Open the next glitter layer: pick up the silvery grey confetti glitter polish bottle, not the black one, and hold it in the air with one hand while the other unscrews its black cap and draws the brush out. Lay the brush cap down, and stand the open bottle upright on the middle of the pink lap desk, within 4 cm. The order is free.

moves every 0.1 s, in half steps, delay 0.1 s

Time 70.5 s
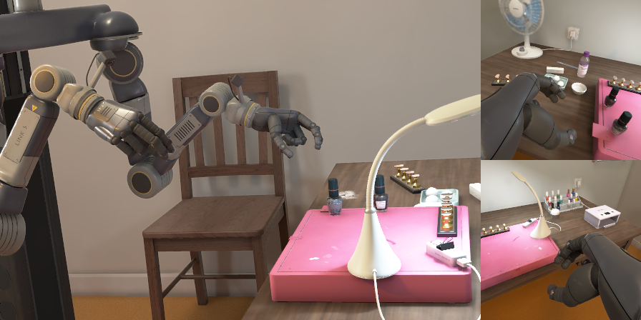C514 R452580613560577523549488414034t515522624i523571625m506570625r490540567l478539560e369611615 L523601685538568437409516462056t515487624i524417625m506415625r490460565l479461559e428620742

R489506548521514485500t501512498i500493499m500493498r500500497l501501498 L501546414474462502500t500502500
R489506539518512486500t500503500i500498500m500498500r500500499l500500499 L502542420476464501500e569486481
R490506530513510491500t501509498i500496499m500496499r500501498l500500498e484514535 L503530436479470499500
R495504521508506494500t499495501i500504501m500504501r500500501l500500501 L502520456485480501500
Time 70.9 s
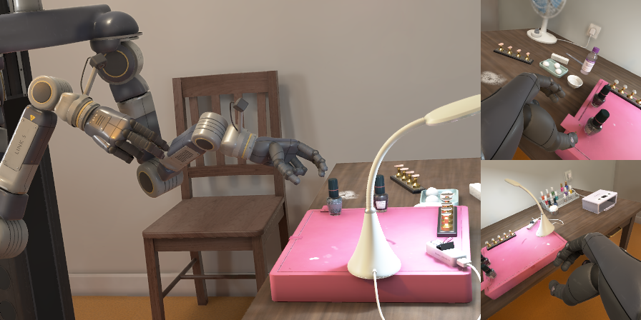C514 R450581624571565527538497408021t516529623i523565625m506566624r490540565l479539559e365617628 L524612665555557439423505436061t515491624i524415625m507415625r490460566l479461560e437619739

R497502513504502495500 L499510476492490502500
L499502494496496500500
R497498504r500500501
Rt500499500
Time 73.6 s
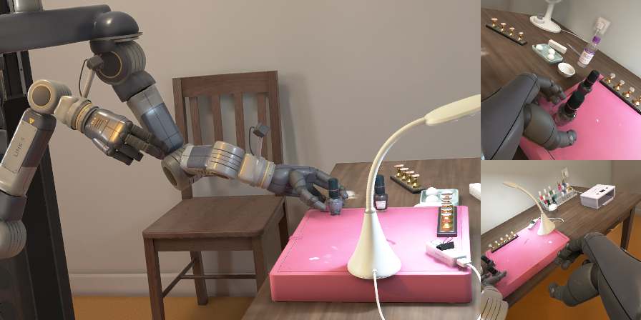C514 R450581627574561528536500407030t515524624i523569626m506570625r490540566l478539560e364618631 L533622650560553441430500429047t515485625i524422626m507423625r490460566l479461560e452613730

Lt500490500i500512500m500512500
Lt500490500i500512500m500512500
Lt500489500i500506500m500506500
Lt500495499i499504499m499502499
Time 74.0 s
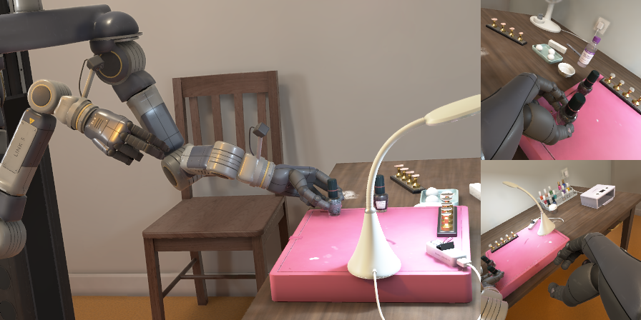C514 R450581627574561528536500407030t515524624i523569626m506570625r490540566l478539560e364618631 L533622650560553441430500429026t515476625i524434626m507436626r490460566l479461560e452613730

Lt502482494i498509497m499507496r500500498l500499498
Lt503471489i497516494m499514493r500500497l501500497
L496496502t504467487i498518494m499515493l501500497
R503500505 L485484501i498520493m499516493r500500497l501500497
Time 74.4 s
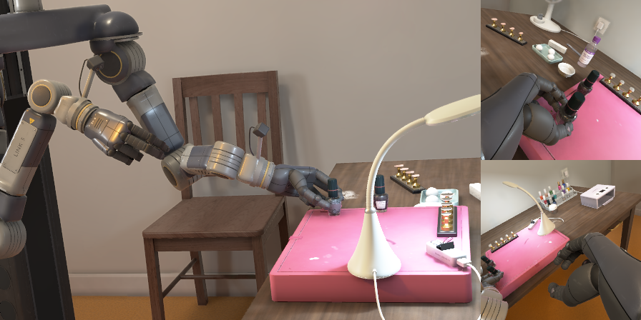C514 R450581627574561528536500407030t515524624i523569626m506570625r490540566l478539560e364618631 L533622650560553441430500429023t515473624i524434626m506437625r490460564l479461557e452613730

R508504512500498500500 L470468499500502500500r500500497
R513506516500494500500 L448456499500508500500l500500498
R514506520500494500500 L428452499502518499500m500515494r500500497l500500498
R519506524500492500500 L410462499502528499500e455520532
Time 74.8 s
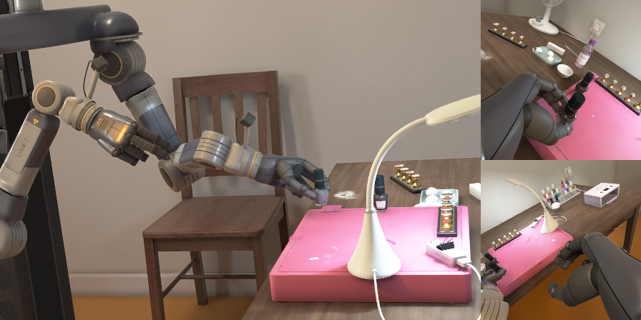C514 R452582629573561530538500408030t515524624i523569626m506570625r490540566l478539560e364618632 L524615650557554438427500432022t515473624i526435626m506437625r491460561l479461555e450615730

R525508528500490500500 L401474499500536500500t504468487r500499497l500499498
R526510529500490500500 L399480500501540502500
R526510529500490500500 L398480498503540501500
R525508528500492500500 L395480497502540499500t505468488r499499499l500499499
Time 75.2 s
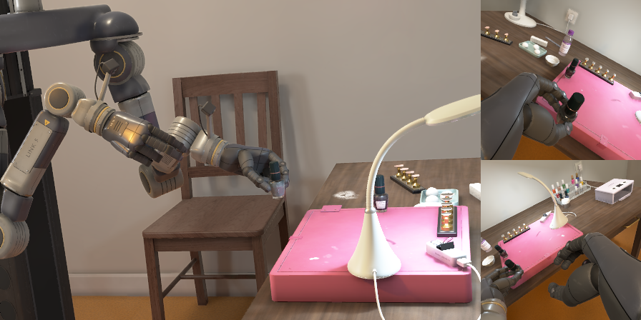C514 R458585635570562535544500410030t515524624i523569626m506570625r490540566l478539560e366618631 L502609649538555426411500454022t514473624i526435626m507437625r491459558l479460552e436619738

R522508525500492500500 L398480498500540500500
R517508520500494500500 L407480498501538502500
R513506516500494500500 L419482499502532499500i495520493r500499499l500499499
R511504512 L438488498500524500500
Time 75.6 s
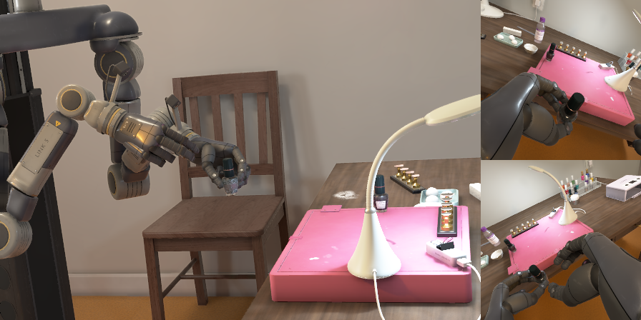C514 R462586641568562539549500413030t515524624i523569626m506570625r490540566l478539560e368617630 L480605648516556418402500481022t514473624i526435626m507437625r490458557l478459552e415621741

R506502508499498498500 L459494498500516500500
R503500505 L480498501500510500500
L494498501
hold
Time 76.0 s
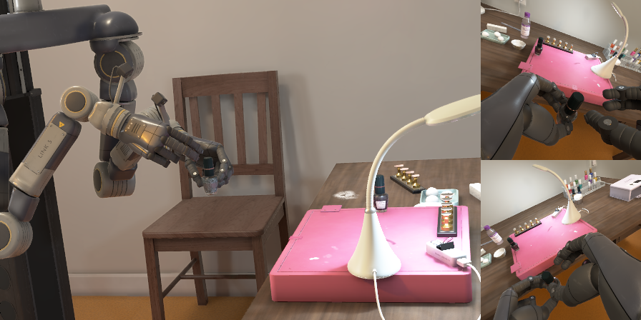C514 R464587642568562540551500414030t515524624i523569626m506570625r490540566l478539560e368617630 L472604648507556417400500492022t515473624i524434626m507437625r490458556l478458551e406620743

hold
hold
hold
R496498502
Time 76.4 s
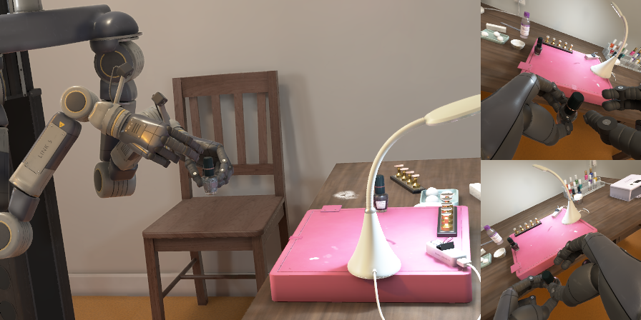C514 R464587642568562540551500414030t515524624i523569626m506570625r490540566l478539560e368617630 L472604647507556417400500492022t515473624i524434626m507437625r490458556l478458551e406620743

hold
R496498502
hold
hold
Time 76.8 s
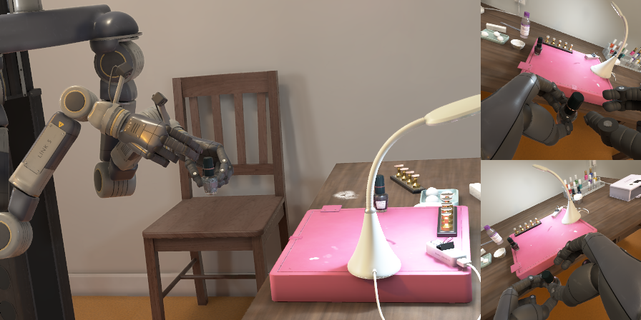C514 R464587642568562540551500414030t515524624i523569626m506570625r490540566l478539560e368617630 L472604647507556417400500492022t515473624i524434626m507437625r490458556l478458551e406620743

hold
R510510506
R521520510 L498498501503500501500
R524524512501498502500
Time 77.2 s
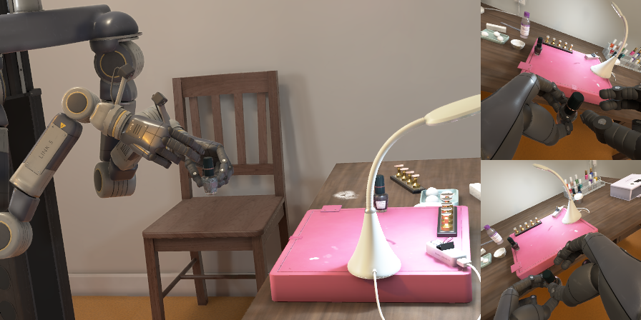C514 R465589643568562540551500414030t515524624i523569626m506570625r490540566l478539560e368618630 L472604647507556418400500492022t515473624i524434626m507437625r490458556l478458551e406620743

R523522511e501498497
R520518512e501498497
R514514511
R506508508
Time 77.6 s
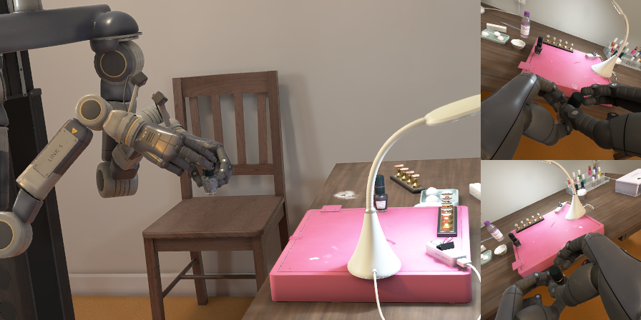C514 R470593645567562541551500414030t515524624i523569626m506570625r490540566l478539560e369617630 L472604647506557418400500492022t515473624i524434626m507437625r490458556l478458551e407620742

hold
hold
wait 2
Rt500504500i500495500m500496500 Lt506466486i497521492m499516492r500499499
Rt500505500i500494500m500495500 Lt506465485i497522492
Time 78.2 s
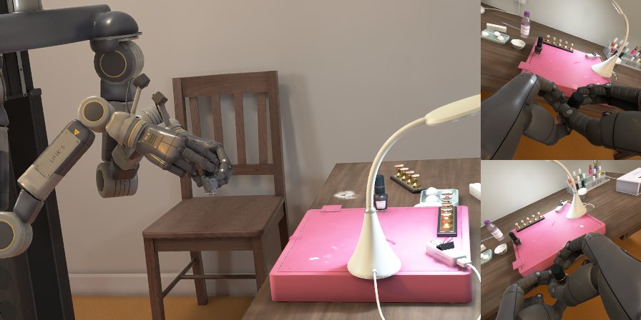C514 R471594646567562540551500414030t515525624i523569626m506570625r490540566l478539560e369617631 L472604647506557418400500492022t515473624i524434626m507437625r490458556l478458551e407620742

Ri500494500
Rt500504500i500498499m500495500
Rt500504500m501500500
Rm500501500
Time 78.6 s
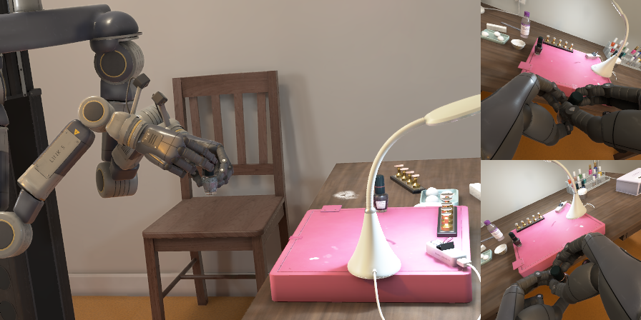C514 R471594645567562540551500414019t515530624i524564625m506565626r490540566l478539560e369617631 L472604647506557418400500492022t515473624i524434626m507437625r490457556l478458551e407620742

Rt500504500 L498500501
Rt500504500i500501500
Rt500504500
Rt500504499i500498500m500497499
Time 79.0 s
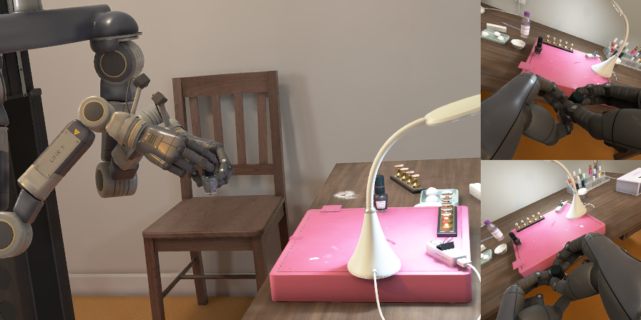C514 R471594646567562540551500414017t515534624i524566625m506566625r490540566l478539560e369617631 L472604647506557418400500492022t516473624i524434626m507437625r490457556l478458551e407620742

Rt502517493i499490497m500490496r500501498l500500498
Rt503529486i498483494m500484493r500500497l501500497
R500498500t504532484i497482493m499482492r500500497
R500498500501494497500r500500497l501501497 L499500503500504500500
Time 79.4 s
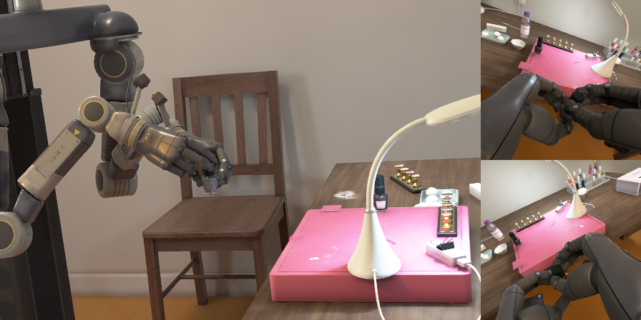C514 R471594646567562540551500414012t515537623i524564625m507565625r490540564l479539557e369617631 L472604647506557418400500492022t516473624i524434626m507437625r490457556l478458551e407620742

R501498497501488497500r500500497 L501500502500512500500
R501498497500480500500r500500497l500500498 L503500501500520500500
R501498497500472500500m500484493r500500497l500500498 L504500500500528500500
R501498497500464500500 L504500500500536500500
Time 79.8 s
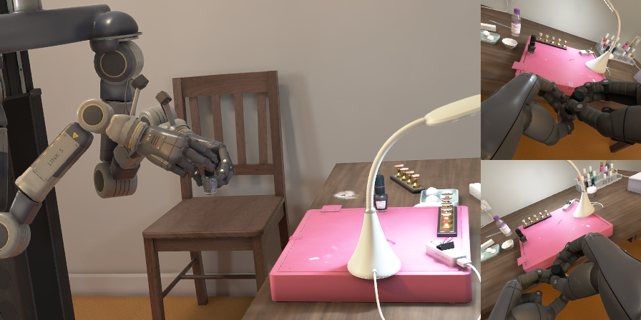C514 R471594645562562548561500421012t516536624i523564625m505563624r490540561l479540555e367617630 L472604648497557418400500503022t517473624i524434626m507438625r490457556l478458551e406620742

R502498499500458500500m500486494r500501497l500501498 L505500497500542500500t502464485i496523491m499515493
R503498501500454500500e503482449 L505498497500546500500
R503498501500452500500t500533483m501488495l500501498 L505498497500548500500t500463485i497522492m499513495
R503498501502452499500t499533483r500501499 L505500497500548500500
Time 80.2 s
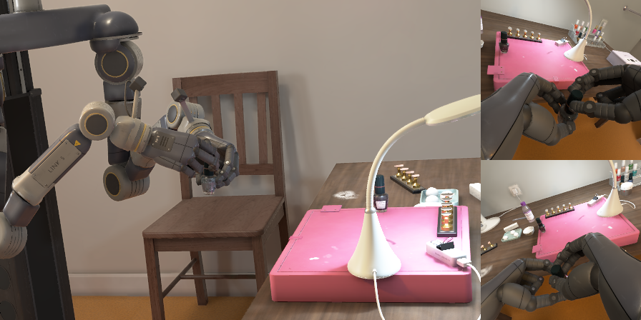C514 R471594645545562564582500443012t518536624i523564624m505562623r490541558l478541552e367615623 L473604647472557423406500534022t518474625i522435625m506439624r490457556l478458551e413621740

R504498500502456499500 L504500495500544500500
R503496501502464499500 L503498496498536501500
R501494502502476499500r499501499 L499498498498524501500t502464485m500515493
R499496503499488498500 L496498500500512500500
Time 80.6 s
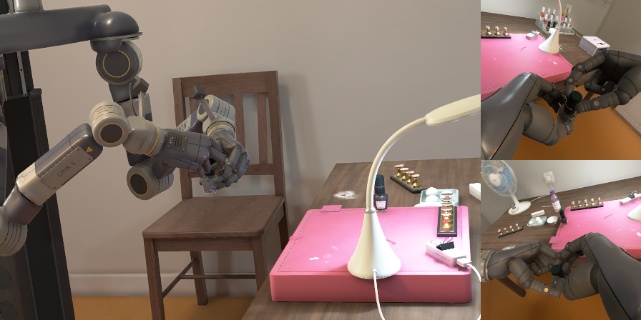C514 R472594645524561575595500469012t517536624i523564624m506563624r490542557l478541551e370610613 L474604647451557434420500560022t515473624i522434626m506438625r490457556l478458551e429621740

R499496503499496498500
R498498501 L496500500
hold
Rt499525489i499487496m499490497
